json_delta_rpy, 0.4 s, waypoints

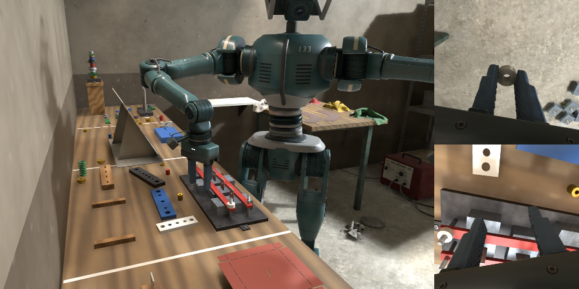R 471 -167 953, 0 0 -100, -41 -91 0, 50. L 442 489 950, 0 0 -100, -81 58 0, 20. Base. Camera 1280 181 1344, -90 -33 -30, -35 94 1

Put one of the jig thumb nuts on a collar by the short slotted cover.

{"right": {"position": {"x": -21.2, "y": -109.1, "z": -1.6}, "rotation": {"roll": -0.2, "pitch": 0.3, "yaw": 26.2}}, "left": {"position": {"x": 1.3, "y": -114.3, "z": 4.6}, "rotation": {"roll": 0.3, "pitch": 0.4, "yaw": 0.0}, "grip": 0.00}}
